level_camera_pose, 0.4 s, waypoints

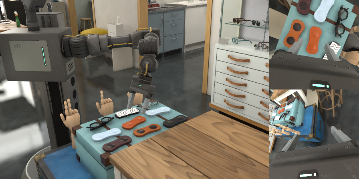R -699 478 1046, 69 62 -37, -62 25 -74, 110. L -17 542 1091, -32 89 -32, -71 0 70, 76. Camera 789, -2 38 92, 100 5 0
R325619512569562463438525426110 L496636523468589468429500570076

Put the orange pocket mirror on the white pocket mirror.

L493649521469589467428501570076
